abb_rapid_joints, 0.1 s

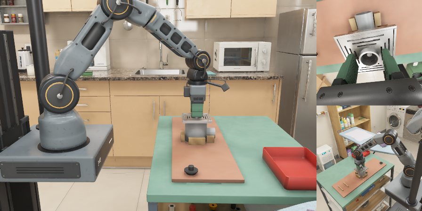R joints -22 29 99 0 52 23, 496 176 122, 0 0 -100, -2 -100 0, 50. Torso joints 530. Base. Camera 387 -820 399, -3 97 -25, 100 3 -1
MoveAbsJ [-22.0,29.1,99.0,-0.1,52.0,23.2], vmax, fine, tool0;
g_MoveTo 50.4;
Set_torso [529.9];
Set_base [0.0,0.0,0.0];

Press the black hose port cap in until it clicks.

MoveAbsJ [-19.8,26.4,100.5,-0.1,53.3,21.0], vmax, fine, tool0;
Set_base [0.2,0.0,0.0];
